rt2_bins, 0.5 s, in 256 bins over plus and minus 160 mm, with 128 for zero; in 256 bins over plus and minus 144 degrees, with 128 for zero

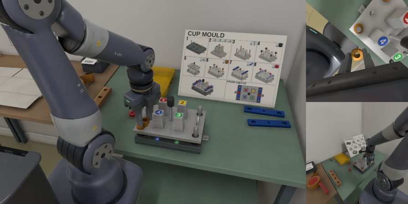R 269 -82 153, 0 1 -100, 85 -52 -1, 31. Base. Camera -298 -297 681, 76 24 -61, 27 -96 -5

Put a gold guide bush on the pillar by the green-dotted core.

0 153 35 143 128 128 124 255 128 128 128
